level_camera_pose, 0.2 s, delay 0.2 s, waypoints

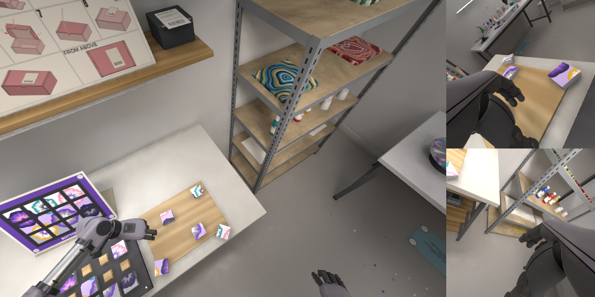R 323 774 -83, 16 99 -3, 3 3 100, 96, tips 15 -12 123, 26 105 124, 5 106 125, -16 106 122, -40 102 103. L -339 871 104, 0 100 0, -100 0 -9, 64, tips 15 -7 124, 24 -86 126, 5 -87 125, -11 -40 66, -27 -38 60. Base. Camera 956, 0 85 53, 100 0 0
R581694229516599497503503600096t500500500i500500500m500500500r500500500l500500500 L415718276500600500400500491064t500500500i500500500m500500500r500500500l500500500 B500500500

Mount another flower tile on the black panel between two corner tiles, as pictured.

R581694229515599497503503600096 L431718296500600500408500461064t499499500l500500499
